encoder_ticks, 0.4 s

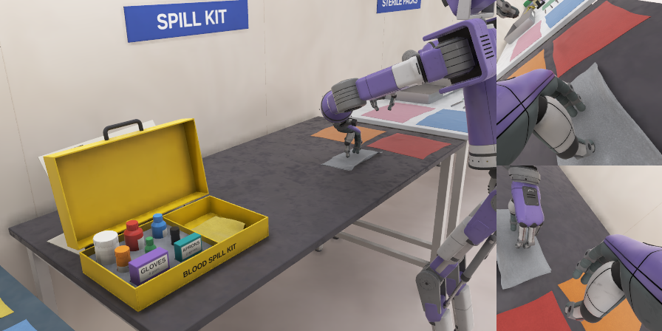R joints 91 74 -85 117 71 -45 14, 457 -234 173, 0 0 -100, 83 56 0, 36, tips 15 21 124, 24 72 125, 6 72 125, -10 40 66. L joints 86 23 -97 74 106 -41 -55, 475 -22 28, 0 -2 -100, 1 100 -2, 44, tips 15 -17 124, 24 -76 126, 7 -76 126, -10 -40 66. Torso joints 483. Base. Camera -435 1577 649, 64 -69 -35, -74 -67 -4
3080,2885,1078,3384,2850,1542,2212,36,15,21,124,24,72,125,6,72,125,-10,40,66,3028,2314,940,2894,3250,1582,1428,44,15,-17,124,24,-76,126,7,-76,126,-10,-40,66,483,0,0,2048

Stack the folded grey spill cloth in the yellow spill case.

3080,2885,1077,3383,2850,1542,2212,35,15,21,124,23,72,125,6,72,125,-10,40,66,3017,2308,942,2881,3248,1585,1417,44,15,-17,125,23,-76,126,7,-76,125,-10,-41,66,483,0,0,2048
